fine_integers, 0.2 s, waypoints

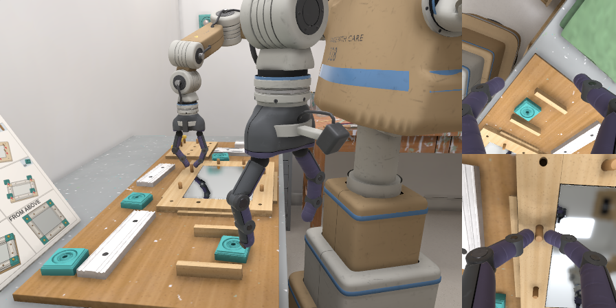R 447 -225 60, 0 0 -100, -96 29 0, 10, tips 0 -14 145, 0 13 146. L 356 349 170, 0 0 -100, 91 41 0, 80, tips 0 48 146, 0 -48 146. Base. Camera 465 691 374, -14 -94 -30, -99 16 -3
44716,-22505,6011,-18779,25181,-66,1048,0,-1366,14532,0,1342,14608,35627,34887,17022,17107,26320,-63,7984,0,4845,14614,0,-4799,14628,0,0,0

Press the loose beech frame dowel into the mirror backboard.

44662,-22502,6894,-18780,25194,-58,1389,0,-1545,14535,0,1479,14608,35629,34904,17012,17110,26325,-51,8015,0,4868,14613,0,-4807,14621,-2,-1,0
